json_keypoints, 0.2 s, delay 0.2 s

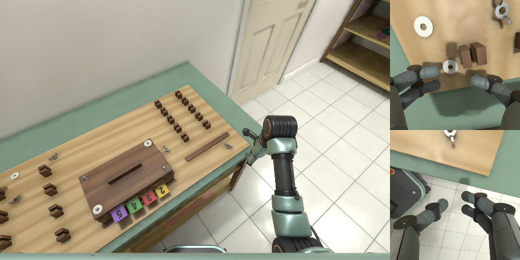R 472 -221 869, 14 5 -99, 79 -60 8, 19, tips 0 -19 146, 12 18 147, -12 17 147. L 341 730 861, 0 1 -100, -95 -33 0, 39, tips 0 29 130, 12 -27 131, -12 -27 131. Base. Head 0 54. Camera 125 2 1530, 58 0 -81, 0 -100 0
{"right": {"points": [455.3, -226.9, 987.7, 456.3, -209.6, 867.3, 487.4, -233.3, 870.6], "thumb": [0.0, -19.0, 145.8], "index": [11.5, 17.5, 146.8], "middle": [-11.5, 17.2, 146.8]}, "left": {"points": [341.1, 729.5, 980.7, 313.4, 720.4, 860.6, 369.4, 739.8, 860.8], "thumb": [0.0, 28.9, 129.8], "index": [11.5, -27.5, 131.2], "middle": [-11.5, -27.5, 131.2]}, "base": [0.0, 0.0, 0.000], "head": [0.000, 0.949]}

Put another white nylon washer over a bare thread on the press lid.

{"right": {"points": [455.7, -226.7, 987.5, 456.8, -209.4, 867.2, 487.7, -233.0, 870.4], "thumb": [0.0, -19.0, 146.1], "index": [11.5, 17.6, 146.9], "middle": [-11.5, 17.3, 147.1]}, "left": {"points": [342.1, 728.6, 948.7, 314.7, 719.3, 828.6, 370.2, 739.4, 828.9], "thumb": [0.0, 29.1, 129.8], "index": [11.5, -27.6, 131.1], "middle": [-11.5, -27.6, 131.1]}, "base": [0.0, -0.1, 0.000]}
